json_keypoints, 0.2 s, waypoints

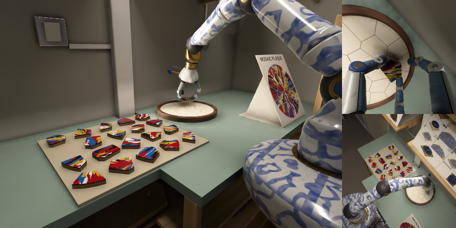R 680 -179 63, 29 -12 -95, 13 -98 17, 56, tips 0 -38 147, 26 15 145, -34 21 147. Base. Camera 28 541 294, 68 -66 -32, -69 -72 1
{"arm": {"points": [644.4, -164.6, 177.2, 674.8, -142.1, 57.2, 684.7, -216.3, 69.8], "thumb": [0.0, -38.5, 147.0], "index": [25.7, 15.3, 145.2], "middle": [-33.6, 20.9, 146.6]}, "base": [0.0, 0.0, 0.000]}

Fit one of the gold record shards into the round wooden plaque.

{"arm": {"points": [645.7, -164.7, 167.7, 675.4, -148.3, 48.6, 683.0, -208.3, 58.0], "thumb": [0.0, -31.4, 145.6], "index": [25.4, 15.2, 145.1], "middle": [-28.6, 10.9, 144.6]}}
